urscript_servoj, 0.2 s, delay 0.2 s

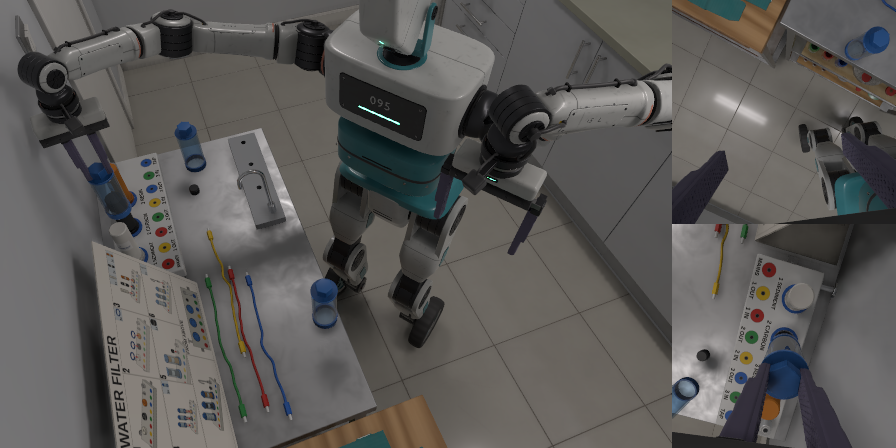R joints 107 50 -91 52 92 -106 -59, 544 -474 1107, 0 0 -100, 88 -48 0, 32. L joints -7 129 39 109 137 -99 39, 325 296 1228, 0 0 -100, 0 -100 0, 128. Torso joints 395. Base. Camera 893 378 1962, -49 -32 -81, -55 84 0
servoj([1.8700, 0.8743, -1.5929, 0.9137, 1.6000, -1.8523, -1.0274]) # right
rq_move(192) # right
servoj([-0.1159, 2.2600, 0.6757, 1.8995, 2.3947, -1.7355, 0.6872]) # left
rq_move(0) # left
set_torso([0.395])
set_base([0.000, 0.000, 0.0000])

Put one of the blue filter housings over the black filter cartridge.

servoj([1.7698, 0.9245, -1.5796, 0.9999, 1.5949, -1.7611, -1.0361]) # right
rq_move(212) # right
servoj([-0.1142, 2.2578, 0.6748, 1.9010, 2.3935, -1.7362, 0.6872]) # left
set_base([0.000, 0.000, 0.0001])
